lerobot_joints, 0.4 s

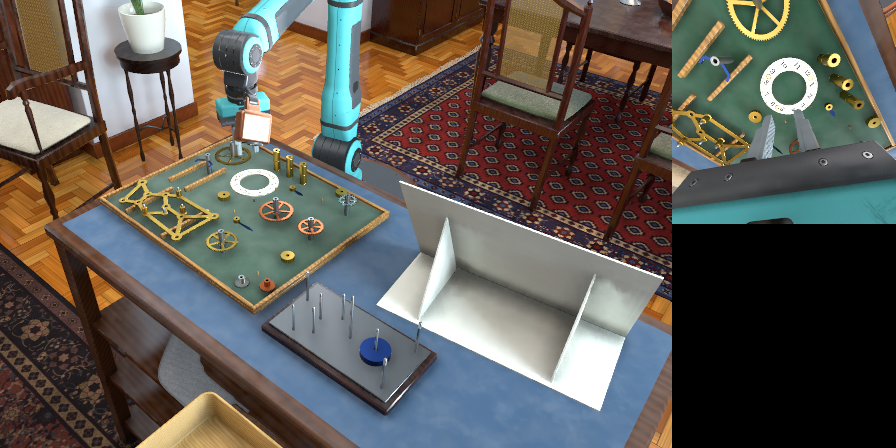R joints -9 -7 109 2 77 -48, 577 93 118, 0 4 -100, -84 55 2, 28. Base. Camera 1453 914 820, -66 -43 -61, -57 82 3
{"j1.pos": -9.2, "j2.pos": -6.8, "j3.pos": 109.1, "j4.pos": 2.2, "j5.pos": 77.0, "j6.pos": -48.0, "grip.pos": 25, "forward.pos": 0.0, "left.pos": 0.0, "turn_left.pos": 0.0}

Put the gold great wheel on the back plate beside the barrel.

{"j1.pos": 1.1, "j2.pos": -13.2, "j3.pos": 116.5, "j4.pos": 0.6, "j5.pos": 76.6, "j6.pos": -53.2, "grip.pos": 25, "forward.pos": 0.0, "left.pos": 0.0, "turn_left.pos": 0.0}
